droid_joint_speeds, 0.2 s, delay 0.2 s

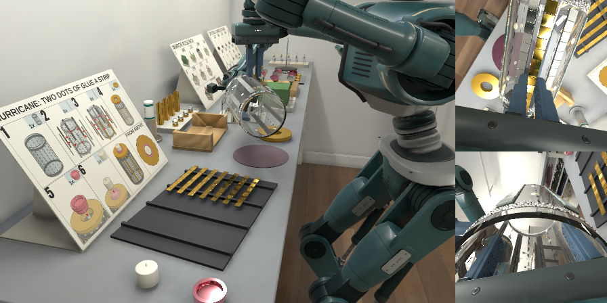R joints 97 42 -128 101 26 55 120, 389 -22 187, -25 97 -2, 30 6 -95, 82. L joints 110 13 -88 98 -70 93 11, 381 -18 267, 0 -2 -100, 96 26 0, 11. Torso joints 368. Base. Camera 397 949 459, 5 -92 -40, -100 -5 0

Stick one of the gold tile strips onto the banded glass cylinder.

[0.00, 0.00, 0.00, 0.00, 0.00, 0.00, 0.00, 0.00, -0.01, 0.00, -0.01, 0.00, -0.01, -0.01, 0.00, 0.94, 0.000, 0.000, 0.000, 0.00]
